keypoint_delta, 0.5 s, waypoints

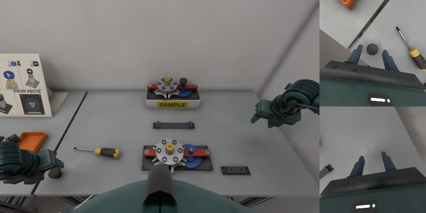R 398 448 350, 13 95 29, 93 -1 -38, 50. L -377 507 192, -15 96 26, 88 1 47, 59. Base. Head 0 46. Camera 566, 0 72 70, 100 0 0

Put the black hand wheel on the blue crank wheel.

R500500500 L503528498498501501499501500 B500500500 E500500
